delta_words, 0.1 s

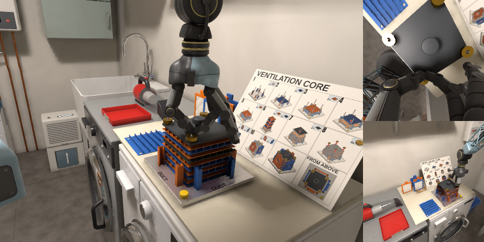R 33 225 539, 1 100 2, 99 -1 -16, 0, tips 0 -7 170, 30 102 173, 0 10 173, -30 102 173. Base. Camera 402, 1 36 93, 100 -3 0

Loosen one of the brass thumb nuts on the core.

R left 3 down 3 near 7 tipnear 1 open 31t500478506i500520486m500517505r500521486 B500500500
